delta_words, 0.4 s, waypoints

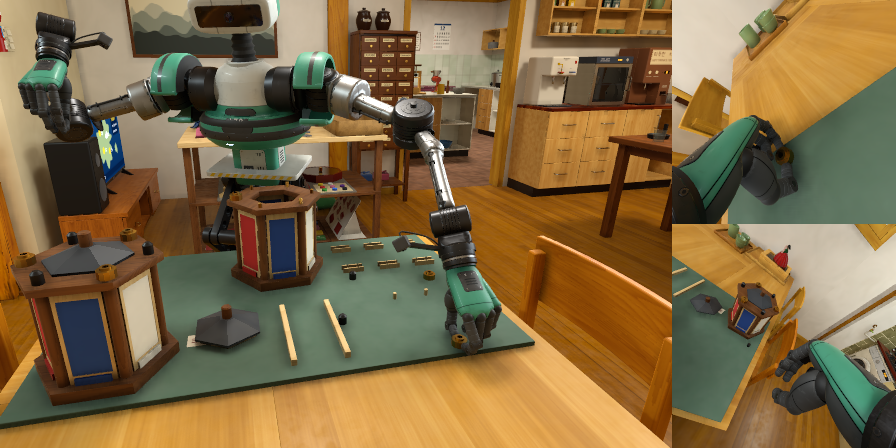R -575 116 933, 0 100 0, 13 0 -99, 16, tips 15 31 124, 24 62 125, 6 62 125, -10 40 66, -21 39 60. L 218 462 649, 1 100 0, -22 0 97, 11, tips 18 -28 106, 18 -64 107, 7 -44 66, -10 -41 59, -21 -41 54. Base. Camera 468, 0 34 94, 100 0 0

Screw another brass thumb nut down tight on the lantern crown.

R up 3 open 1t500500500i500500500m500500500r500500500l499500500 L up 2 close 11t500491497i502510496m500499497r500499498l500499499 B500500500
